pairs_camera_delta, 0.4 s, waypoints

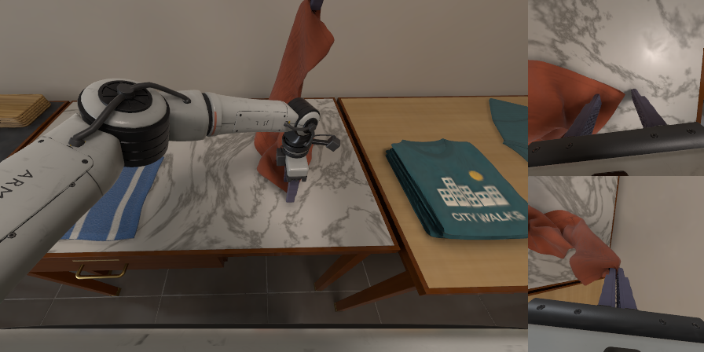R 110 -370 424, -1 -7 100, -1 -100 -7, 4. L 77 38 622, 0 62 78, 3 78 -62, 64. Base. Head 0 52. Camera 684, 0 -62 -79

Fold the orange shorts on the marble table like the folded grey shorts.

R: position x=+0 y=+0 z=-1 rotation rx=+0.2 ry=-0.1 rz=+0.0 grip=-2 | L: position x=+0 y=+1 z=+1 grip=-14 | base forward=+0 left=+0 turn_left=+0.0 | head pan=+0.0 tilt=-0.2
